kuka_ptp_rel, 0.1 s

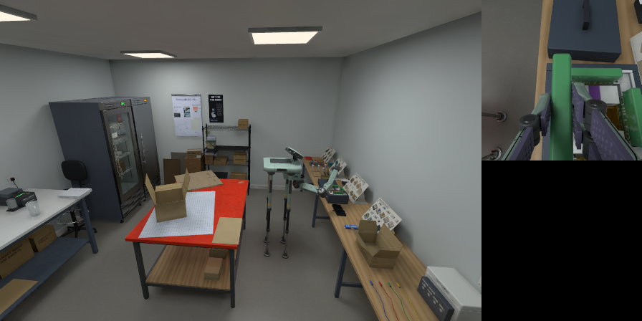R joints 56 91 -52 106 -57 94 -28, 649 75 1090, 2 59 -80, 100 -2 1, 22. Torso joints 621. Base. Camera -295 -2616 2255, -8 94 -33, 100 8 0

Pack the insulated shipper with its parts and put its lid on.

PTP_REL {A1 0.39, A2 -1.02, A3 -0.80, A4 1.04, A5 -0.83, A6 -0.55, A7 -0.22}
GRIP(9.7)
